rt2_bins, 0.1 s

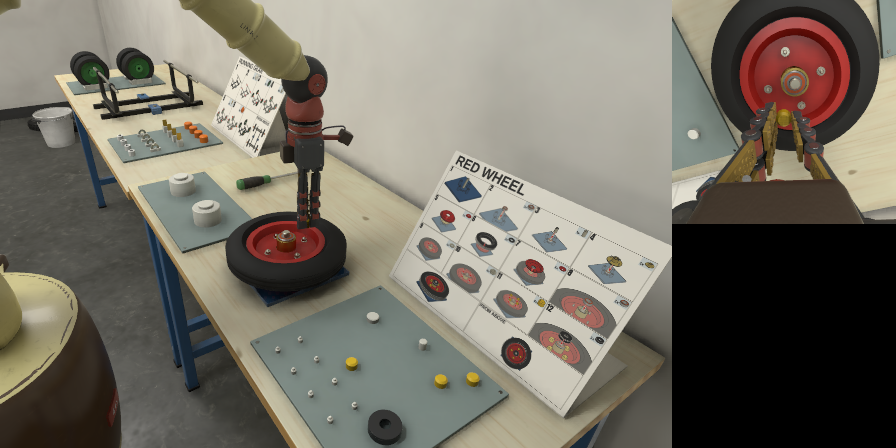R 571 253 127, 0 -1 -100, -13 99 -1, 19. Base. Camera 461 -579 612, 18 84 -52, 98 -19 3

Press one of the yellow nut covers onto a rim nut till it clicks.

0 128 135 121 128 129 129 235 128 128 128
